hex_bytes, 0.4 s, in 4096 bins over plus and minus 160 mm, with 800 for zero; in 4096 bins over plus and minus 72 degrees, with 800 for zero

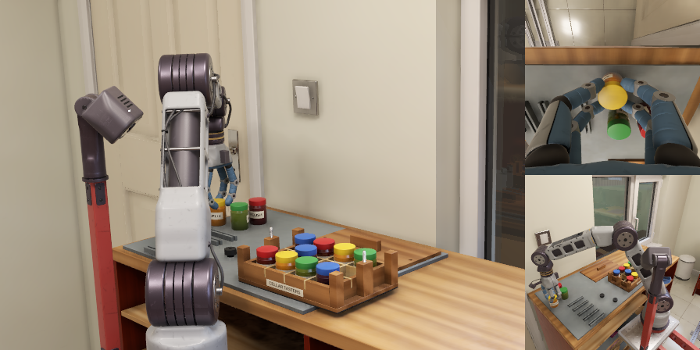R -140 531 2078, 0 100 0, 73 -1 69, 21, tips 19 -18 146, 18 19 146, -18 20 147, -18 -20 146. Base. Camera 601, -1 22 98, 100 5 0

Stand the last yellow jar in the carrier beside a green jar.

7C97E95EC800800800F2D7F87F18038008008008008008008007F4806800800800
